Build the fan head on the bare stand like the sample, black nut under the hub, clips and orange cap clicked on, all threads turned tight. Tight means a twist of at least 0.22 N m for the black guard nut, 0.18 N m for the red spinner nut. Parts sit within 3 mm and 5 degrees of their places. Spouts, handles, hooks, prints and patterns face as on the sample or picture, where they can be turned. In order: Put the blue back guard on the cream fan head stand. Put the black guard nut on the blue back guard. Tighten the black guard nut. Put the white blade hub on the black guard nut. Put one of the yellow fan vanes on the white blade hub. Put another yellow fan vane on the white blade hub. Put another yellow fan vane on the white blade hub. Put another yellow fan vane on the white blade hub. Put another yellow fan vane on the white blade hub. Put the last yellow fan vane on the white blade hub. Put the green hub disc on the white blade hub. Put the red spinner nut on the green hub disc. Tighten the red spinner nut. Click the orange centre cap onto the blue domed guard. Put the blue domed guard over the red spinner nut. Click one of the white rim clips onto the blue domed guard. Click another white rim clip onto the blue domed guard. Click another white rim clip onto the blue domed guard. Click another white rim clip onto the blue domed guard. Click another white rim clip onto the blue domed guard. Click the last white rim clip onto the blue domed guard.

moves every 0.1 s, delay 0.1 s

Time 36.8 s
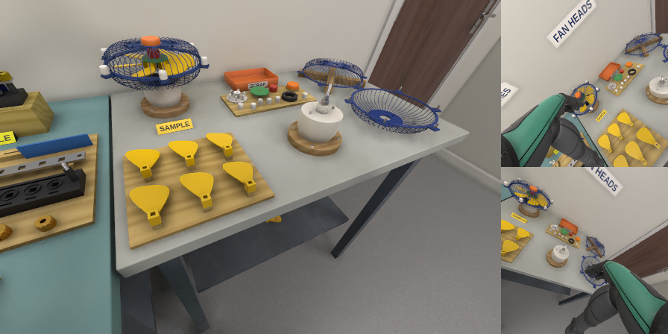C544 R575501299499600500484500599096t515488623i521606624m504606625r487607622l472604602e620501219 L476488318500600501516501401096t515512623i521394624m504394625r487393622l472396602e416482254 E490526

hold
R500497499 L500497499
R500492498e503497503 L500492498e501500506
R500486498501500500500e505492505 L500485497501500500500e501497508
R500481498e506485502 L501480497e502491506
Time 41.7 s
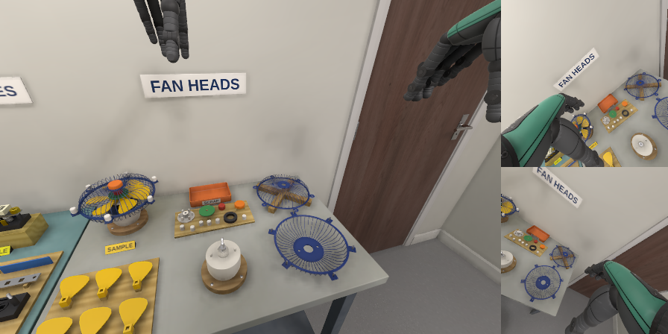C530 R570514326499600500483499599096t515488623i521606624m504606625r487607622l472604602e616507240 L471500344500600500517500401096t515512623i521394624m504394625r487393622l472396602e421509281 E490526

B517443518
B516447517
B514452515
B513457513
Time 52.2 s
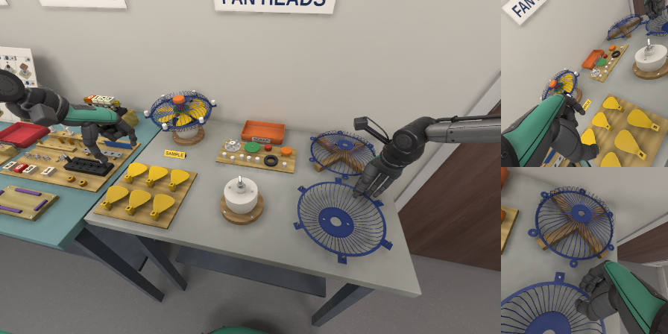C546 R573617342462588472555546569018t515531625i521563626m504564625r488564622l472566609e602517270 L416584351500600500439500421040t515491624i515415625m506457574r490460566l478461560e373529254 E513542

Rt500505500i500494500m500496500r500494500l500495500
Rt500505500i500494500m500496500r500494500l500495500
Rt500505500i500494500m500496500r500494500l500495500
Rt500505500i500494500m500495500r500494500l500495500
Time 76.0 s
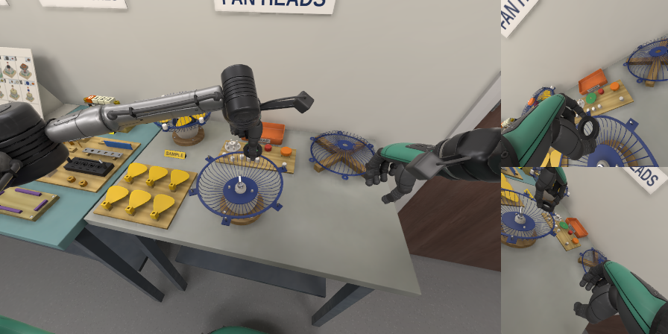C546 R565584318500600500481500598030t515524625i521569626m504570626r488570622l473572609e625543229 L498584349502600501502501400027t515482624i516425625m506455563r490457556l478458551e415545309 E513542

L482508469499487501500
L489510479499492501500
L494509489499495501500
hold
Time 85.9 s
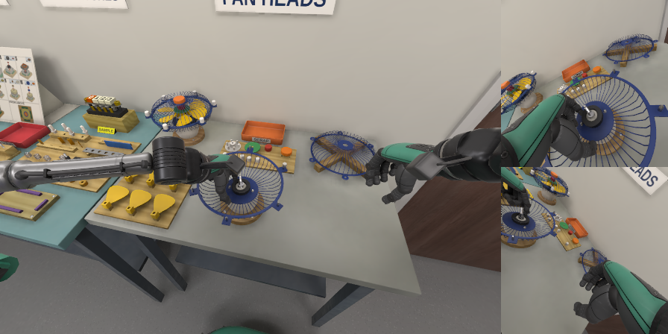C546 R565584318500600500481500598030t515524625i521569626m504570626r488570622l473572609e625543229 L487603334521598496477501403036t514486624i513414625m506456574r490460566l479461560e389548288 E513542

L517499510i503508500
L505499517i502507500
L492499515i500501500
L483500512i500498500e492490494
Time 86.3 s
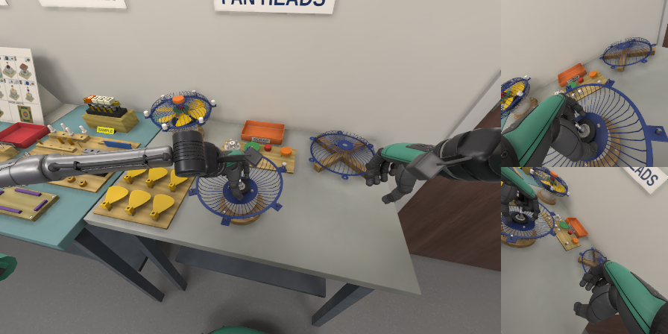C546 R565584318500600500481500598030t515524625i521569626m504570626r488570622l473572609e624543229 L493603339521598495477500403036t516490624i516421625m506456574r490460566l479461560e393550293 E513542

L483500517t498496500i499498500e493491495
L486499509500500500500t498494500
L487500477t499491500
L491501460t500494500
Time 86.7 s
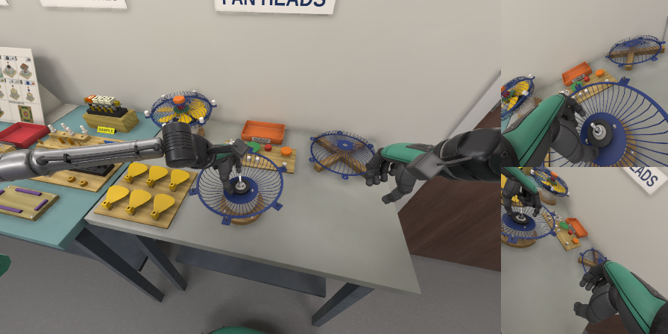C546 R565584318500600500481500598030t515524625i521569626m504570626r488570622l473572609e625543229 L487603343521598495477500403038t514491624i515419625m506456574r490460566l479461560e391547291 E513542

L503500479t500499500
L515500500t500502500
L523500502t501503500
L524500502i503506501
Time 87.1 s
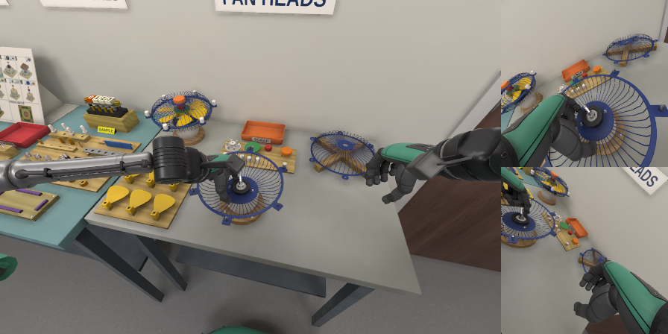C546 R565583318500600500481500598030t515524625i521569626m504570626r488570622l473572609e625543229 L487603334521598496477501403036t514486624i513415625m506456574r490460566l479461560e389548288 E513542

L517500511i503508501
L505499517i502507501
L492499514i500501500
L483500512i499499500
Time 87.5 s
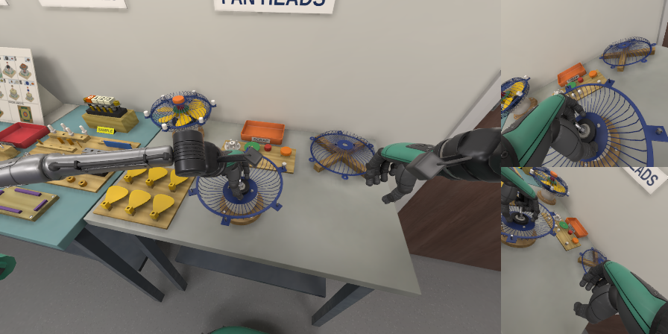C546 R565584318500600500481500598030t515524625i521569626m504570626r488570622l473572609e624543229 L493603339521598495476500403036t516490624i516421626m506456574r490460566l479461560e393550293 E513542

L483500517t498496500i499498500
L488499519t497494500
Lt499491500
L499501505t501491500i500498500
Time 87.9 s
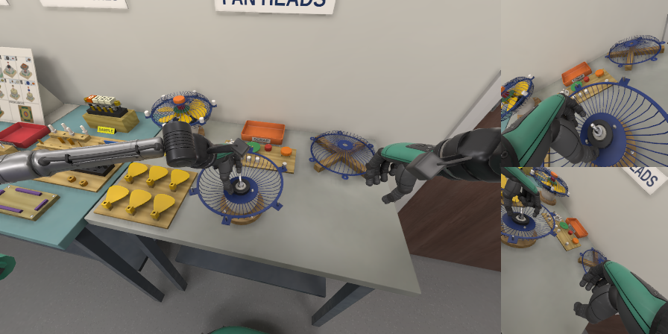C546 R565583318500600500481500598030t515524625i521569626m504570626r488570622l473572609e625543229 L487603345521598495476500403039t513492624i515420626m506456574r490460566l479461560e392549291 E513542

Lt502492500
Lt503492500i500497500
L501501501t504493500i500496499
Li499496499
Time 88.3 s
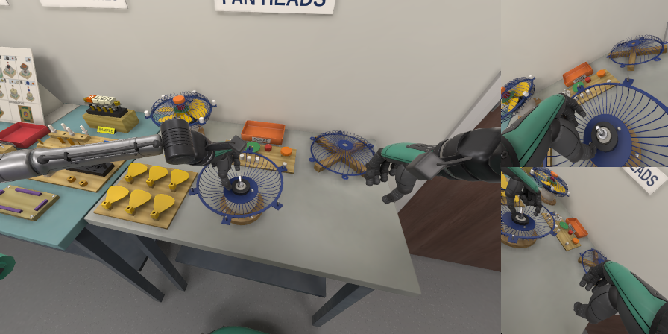C546 R565584318500600500481500598030t515524625i521569626m504570626r488570622l473572609e625543229 L487603345521598495476501403035t512488624i515421626m506456574r490460566l479461560e391548291 E513542

Lt505494500
Li499497500
Lt506495500
Lt507496500
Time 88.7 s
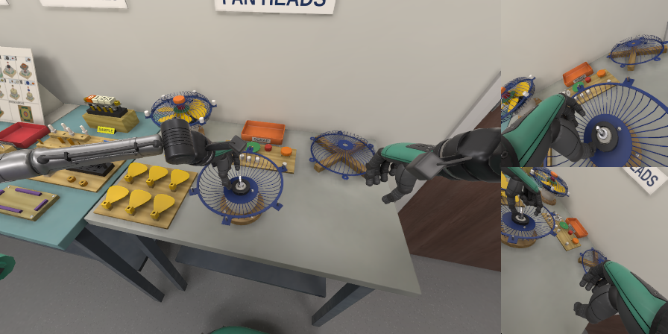C546 R565584318500600500481500598030t515524625i521569626m504570626r488570622l473572609e625543229 L487603345521598495476501403034t512487624i515419625m506456574r490460566l479461560e392548291 E513542

L500501491
L495501467500499500500t507496500e488494487
L496500457500499501500t507499500i500500501e487494486
L505499479t501502500i500502500
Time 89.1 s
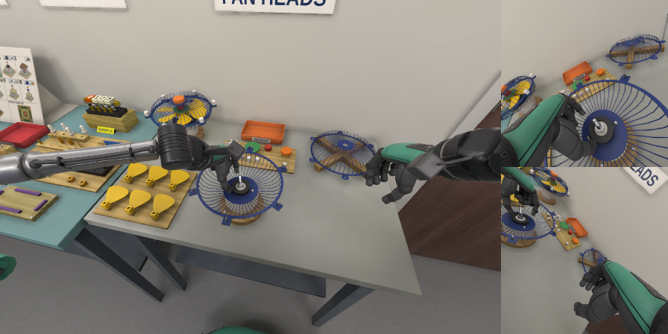C546 R565584318500600499481501598030t515524625i521569626m504570626r488570622l473572609e625543228 L486603339521598495476501403032t517483624i515416625m506456574r490460566l479461560e389547288 E513542

L515500500t497504500
L522500503t496504500i502505500
L522500503i502506500
L515500511500500500500i502507501
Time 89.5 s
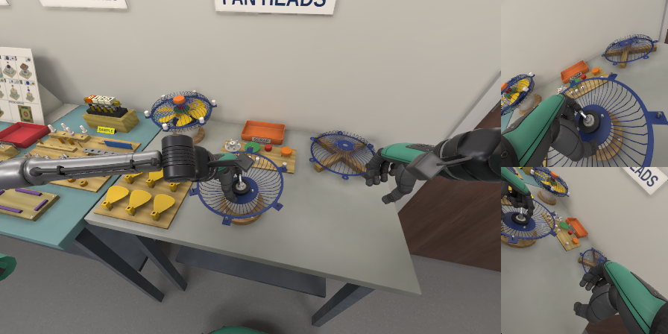C546 R565584318500600500481500598030t515524625i521569626m504570626r488570622l473572609e625543229 L490603335520598496478501403036t516486624i514414625m506456574r490460566l479461560e392549291 E513542

L504499518
L492499514i500500501
L484499512t499498500i500498500
L483500517t497495500
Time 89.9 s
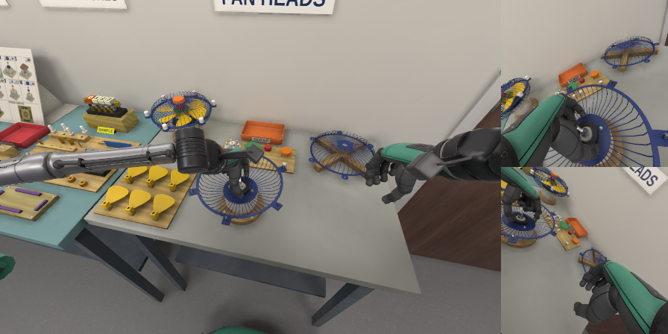C546 R565584318500600500481500598030t515524625i521569626m504570626r488570622l473572609e624543229 L492603340521598495477500403039t517492624i515421626m506456574r490460566l479461560e394550294 E513542

L485500509t497491500
L486500479t499487500
L491500462t500490500
L504500478t501498500e498498498
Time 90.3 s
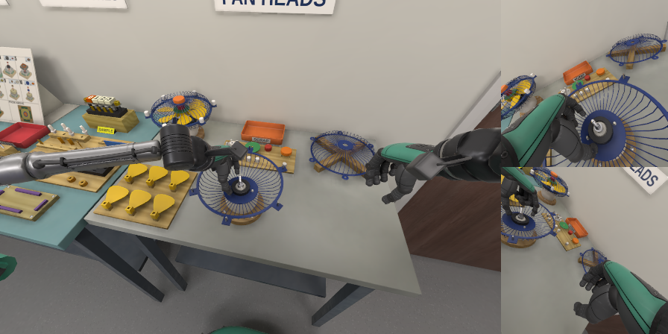C546 R565584318500600499481501598030t515524625i521569626m504570626r488570622l473572609e625543228 L485603336521598496477500403033t514486624i515419626m506456574r490460566l479461560e388548286 E513542

L515500499t501502500
L522500503t501504500i501504500
L522500503i501506500
L516500511i502506500
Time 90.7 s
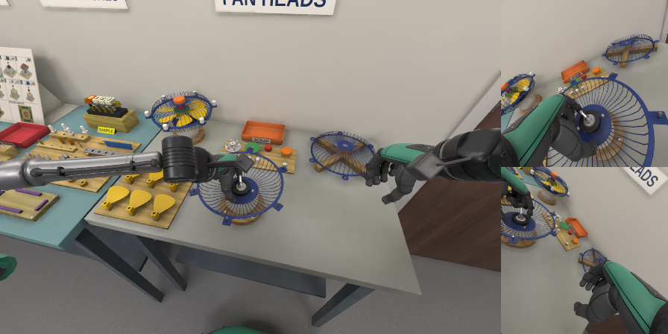C546 R565584318500600500481500598030t515524625i521569626m504570626r488570622l473572609e625543229 L490603335521598496478501402036t515486624i514415625m506456574r490460566l479461560e392549291 E513542

L505500517i501505500
L492499514i501500500
L483499513i499499500
L482499518t498495500
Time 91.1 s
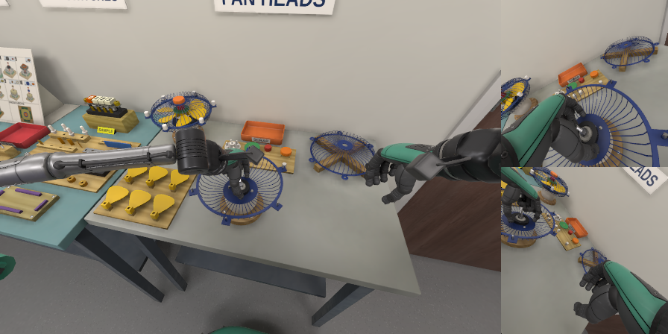C546 R565584318500600500481500598030t515524625i521569626m504570626r488570622l473572609e624543229 L493604340521598495477500403039t517492624i516421625m506456574r490460566l479461560e394550294 E513542

L485499509t497491500
L487500478t499488500i500499500
L492501461t500490500
L503500479t501499500
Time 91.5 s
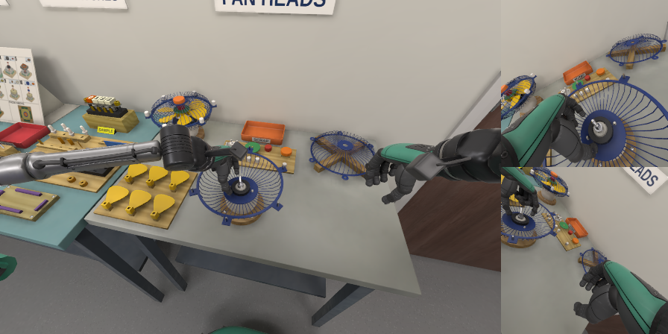C546 R565584318500600500481500598030t515524625i521569626m504570626r488570622l473572609e625543228 L486604339521598496477501403034t514487624i515419625m506456574r490460566l479461560e390548288 E513542

L514500500e511503513
L522501502t501504500
L523500503i502505500
L516499511i502506500
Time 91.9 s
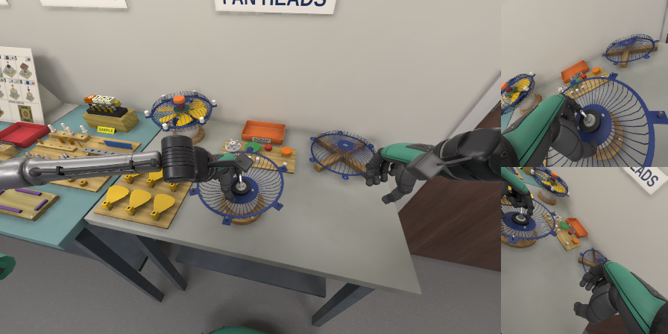C546 R565584318500600500481500598030t515524625i521569626m504570626r488570622l473572609e625543229 L490603335520598496478501402036t515486624i513414625m506456574r490460566l479461560e392549291 E513542

L505499518i502506500
L492499515i500501500
L483500513i499499500
L482500517t497494500i499498500
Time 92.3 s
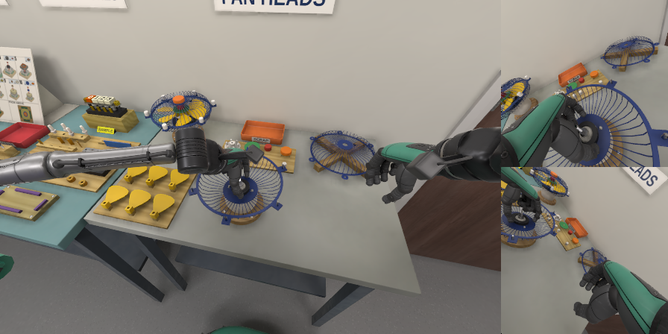C546 R565583318500600500481500598030t515524625i521569626m504570626r488570622l473572609e624543229 L493603340521598495477500403039t517493624i516421625m506456574r490460566l479461560e394550294 E513542

L485500509t497491500
L486500479t499489500
L492501461t500491500i500498500
L504500478t501499500i500499500
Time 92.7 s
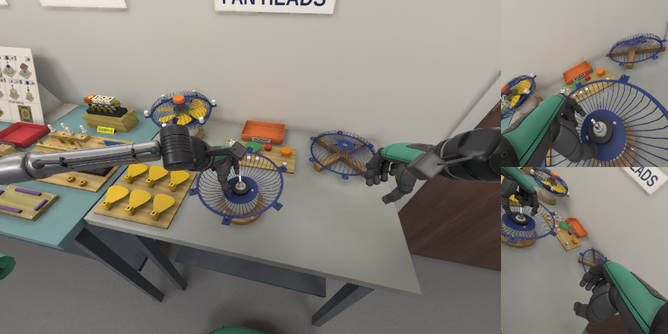C546 R565584318500600499481501598030t515524625i521569626m504570626r488570622l473572609e625543228 L485603336521598496477501403033t514485624i515419625m506456574r490460566l479461560e388547286 E513542

L514501500
L522501503t501505501i502504501e516506517
L523500503i502505501e516505517
L516500511t500502500i502507500e514504513
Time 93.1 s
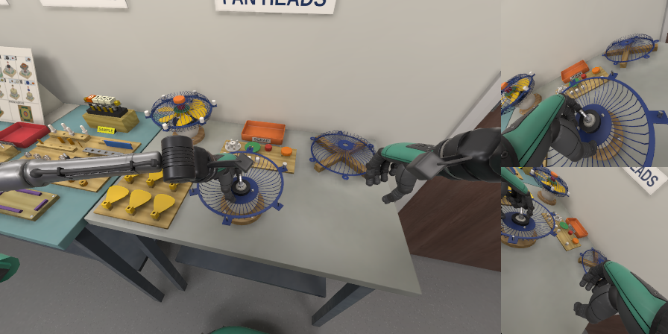C546 R565584318500600500481500598030t515524625i521569626m504570626r488570622l473572609e625543229 L490604335521598496478501402036t515486624i514414625m506456574r490460566l479461560e392550291 E513542

L504500518e507501507
L492499515t500495500i500503500
L483500512t500498500i500498500
L483500517t497494500i499497500
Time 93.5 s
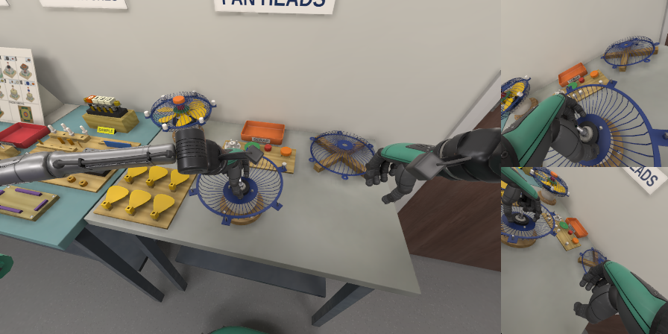C546 R565584318500600500481500598030t515524625i521569626m504570626r488570622l473572609e624543229 L492604340521598495477500403038t517492625i516421625m506456574r490460566l479461560e394550294 E513542

L485500509
L486501479t499488500
L491501462t501490499
L503500479t501498500
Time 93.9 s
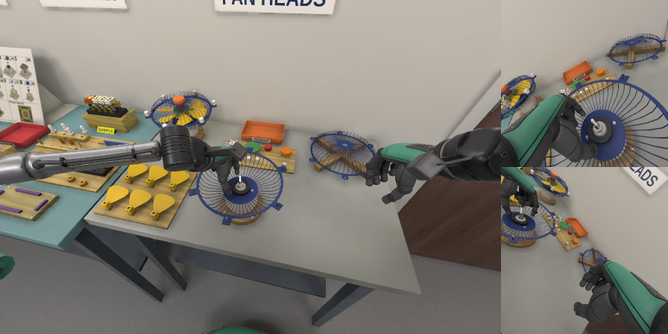C546 R565584318500600500481500598030t515524625i521569626m504570626r488570622l473572609e625543228 L486604339521598496477501403035t514487624i515419625m506456574r490460566l479461560e389548288 E513542

L515501499t500504500
L522501502t500505500
L522501503t500504500i502505500
L516500512i502507500
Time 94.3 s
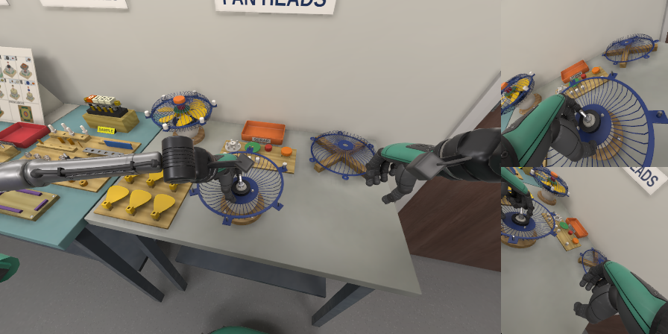C546 R565584318500600500481500598030t515524625i521569626m504570626r488570622l473572609e625543229 L490604335520598496478501402035t515486624i513414625m506456574r490460566l479461560e392550291 E513542

L505499518i502506500e507498508
L492500514i501501500
L483500512i500499500
L482500517t498494500i499498500
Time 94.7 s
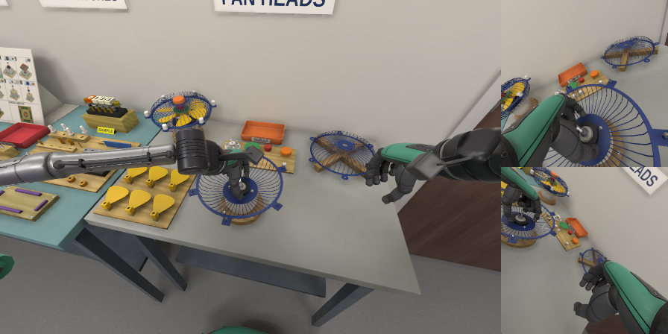C546 R565584318500600500481500598030t515524625i521569626m504570626r488570622l473572609e624543229 L492604340520598496477500403039t517493624i516421625m506456574r490460566l479461560e394550294 E513542

L489500514500495502500t497491500
L503501493500484508500t499488501i499496501
L512502480501474513500t501487501
L514502484500470514500t504490500
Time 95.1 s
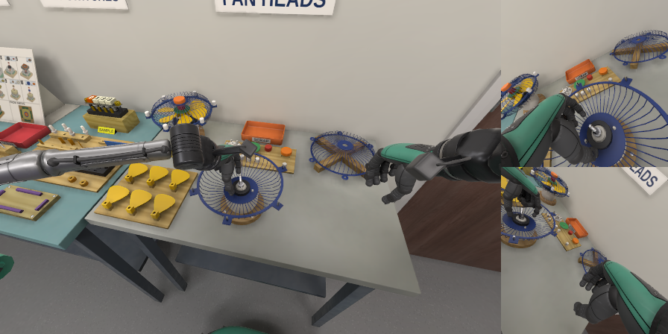C546 R565584318500600500481500598030t515524625i521569626m504570626r488570622l473572609e625543229 L490604340514599499492500400038t511490624i515417626m506456574r490460566l479461560e400552298 E513542

L510500493499474512500t505493500e546511528
L505500498499485507500
Lt503497500i499502500
Li500502499
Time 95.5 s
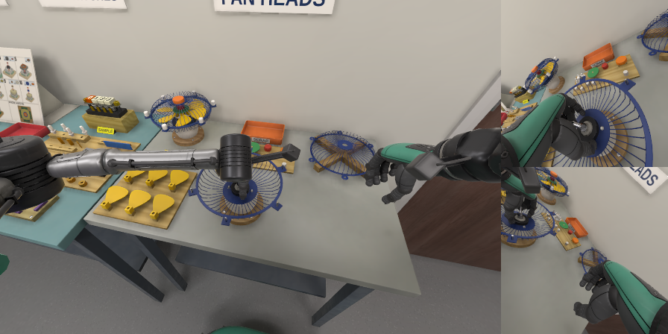C546 R565584318500600500481500598030t515524625i521569626m504570626r488570622l473572609e624543229 L492604337501600501522500402033t515484625i515417626m506456575r490460566l479461560e411555305 E513542

Lt502499499
Lt500500499i500502500
Lt499501500i500505500
hold
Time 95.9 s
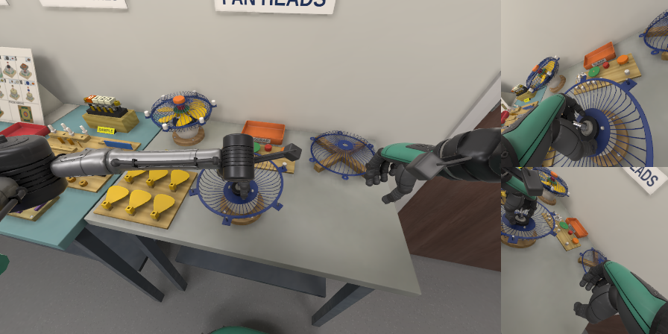C546 R565584318500600500481500598030t515524625i521569626m504570626r488570622l473572609e625543229 L492604337501600500522500403032t516484624i515419625m506456574r490460566l479461560e412555305 E513542

Li501505500
Li500505500
Li500505500
Li500501500
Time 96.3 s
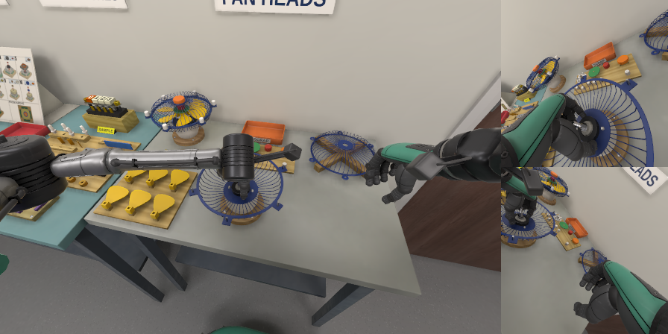C546 R565584318500600500481500598030t515524625i521569626m504570626r488570622l473572609e625543229 L492604337501600500522500403028t515484624i515425625m506457574r490460566l479461560e412555305 E513542

Lt501487498i502511498m500500499r500500499l500500499
Lt502472494i503526493m500500497r500500497l500500497
Lt504460487i506538485
Lm500500497r500500497l501500497
Lt504460486i507539485m500500497r500500497l501499497
Li507538485m500500497r500500497
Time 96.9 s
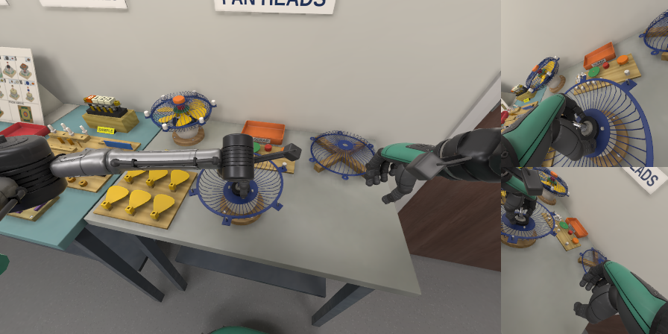C546 R565584318500600500481500598030t515524625i521569626m504570626r488570622l473572609e625543229 L492604337501600500522500402026t515482624i514427625m506456572r490460562l479461556e412555305 E513542

Lm500500497r500500497l500500498
Lm500500497r500500497l500500498
L500499500500504501500t503467490i505533489m500500497l500500498
L500499499500515501500t503468491i505532490m500500497r500499497l500499498
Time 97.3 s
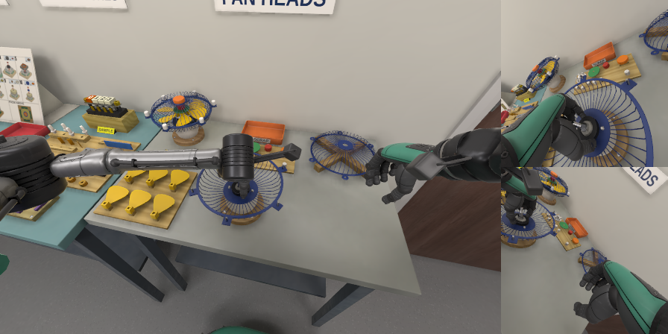C546 R565584318500600500481500598030t515524625i521569626m504570626r488570622l473572609e625543229 L492604337501600500522500402026t515482624i515427625m506456569r491460559l479460553e412555305 E513542

L500499499500524500500t502467490i505532489m500500497
L500499499500528500500t500468490m500500497l500499499
L501499499500528500500t499464489i506536487m500500497r499499499l500499499
L501499499500528500500t497461486i507540484m500500497e480488488
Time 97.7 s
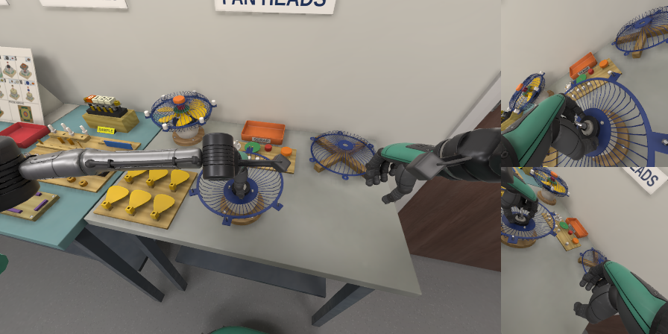C546 R565584318500600500481500598030t515524625i521569626m504570626r488570622l473572609e625543229 L492604337500600500487500401025t521481624i514426625m506456566r491459557l479459551e404553301 E513542

L502499499500526499500t494461486r499499499
L501500500500493500500t491462486i507539484m500499498r500498499
hold
hold
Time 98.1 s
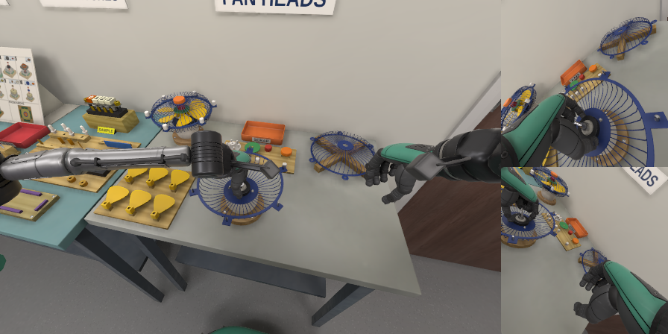C546 R565584318500600500481500598030t515524625i521569626m504570626r488570622l473572609e625543229 L492604337500600500478500403025t518481624i515426625m506455563r490457556l478459551e400551299 E513542

hold
hold
L499500500500507500500
L499499500500512501500
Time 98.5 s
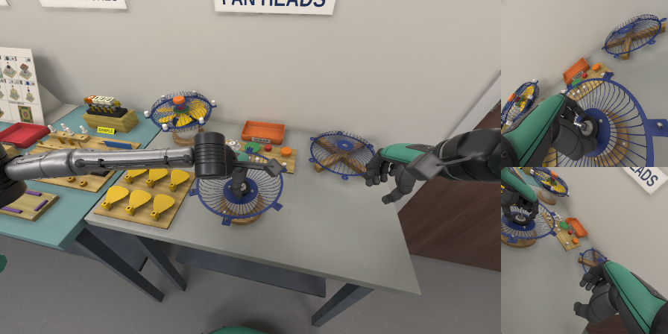C546 R565584318500600500481500598030t515524625i521569626m504570626r488570622l473572609e625543229 L492604337501600500475500403026t518481624i515426625m506455563r490457556l478459551e400551299 E513542

L499499500500509501500
hold
hold
L499500500500506500500
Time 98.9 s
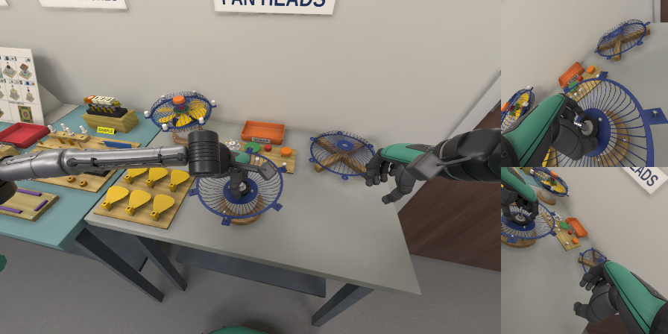C546 R565584318500600500481500598030t515524625i521569626m504570626r488570622l473572609e625543229 L492604337500600500468500405026t518481624i515426625m506455562r490457556l478459551e399550298 E513542

L499500500500510500500t495461486i506540483
L499499500500507500500
hold
hold
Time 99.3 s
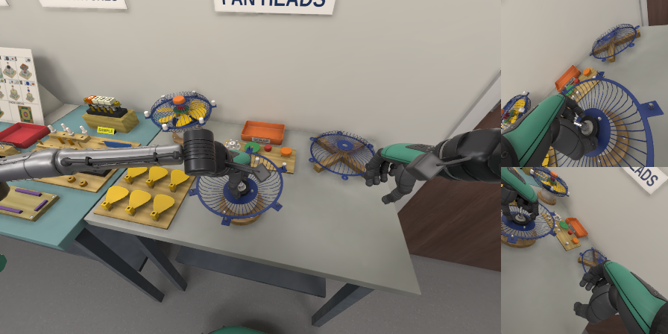C546 R565584318500600500481500598030t515524625i521569626m504570626r488570622l473572609e624543229 L492604337500600500460501408026t519481624i514426625m506455562r490457556l478459551e397550297 E513542

Lt495480495i503522495
Lt500499500i500500501
Lt500501500i500499500
Lt500501500i501499500
L500500500t499501500i500499500
Lt499502500i500498500
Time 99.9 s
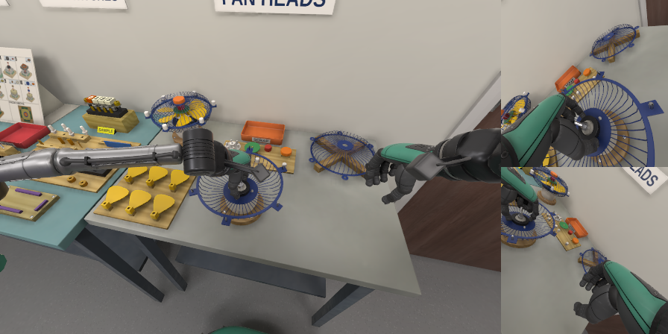C546 R565584318500600500481500598030t515524625i521569626m504570626r488570622l473572609e625543229 L492604337500600501460501408030t520484624i514423625m506455562r490457556l478459551e397550296 E513542

Lt497509500i500492500m500501504r500502504l500500502
Lt497509500i501491500m500501506r500501503l500501503
Lt497505500i501495500m500500506r500502507l501502506
Lm500500506r500501504l500501503
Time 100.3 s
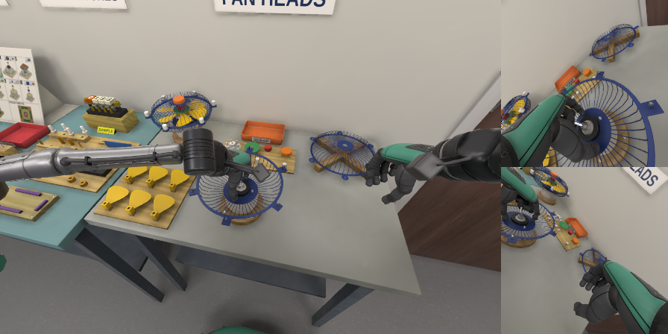C546 R565584318500600500481500598030t515524625i521569626m504570626r488570622l473572609e625543229 L492604337500600501460501408041t517492625i515415626m506456567r490458559l478459553e397550297 E513542

Lt498499500m500501505r500500504
Lt499499500m500501504r500500502l500500502
Lr500500502
Lm500500502r500500502
Lm500500501r500500502l500500502
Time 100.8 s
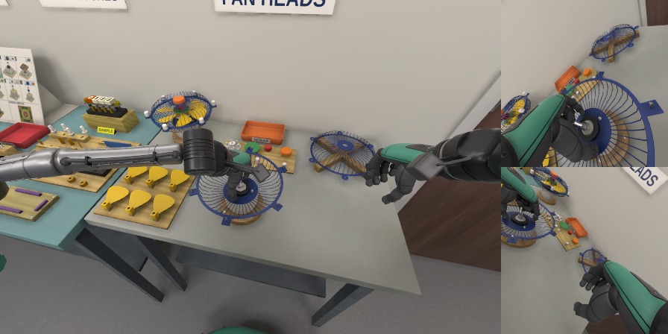C546 R565584318500600500481500598030t515524625i521569626m504570626r488570622l473572609e625543229 L492604337500600500460500408040t515491624i515415626m506456574r490459565l478460558e397550297 E513542

L500495500500501500500r500501501
L499485500r500501501
L499471501l501501501
L499458503
